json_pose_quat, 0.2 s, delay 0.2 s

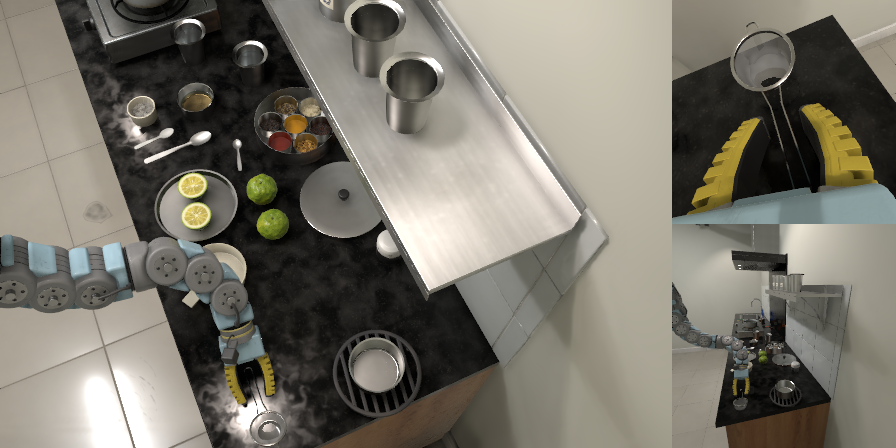R 511 -332 18, -10 -73 -67, -99 13 0, 36. Base. Camera 519 -702 1376, 19 43 -88, 91 -42 0
{"arm": {"position": [0.511, -0.332, 0.018], "rotation": [0.304, 0.602, -0.688, 0.268], "gripper": 0.036}, "base": [0.000, 0.000, 0.000]}

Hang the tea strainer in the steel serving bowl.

{"arm": {"position": [0.510, -0.334, 0.018], "rotation": [0.292, 0.633, -0.660, 0.281], "gripper": 0.032}}
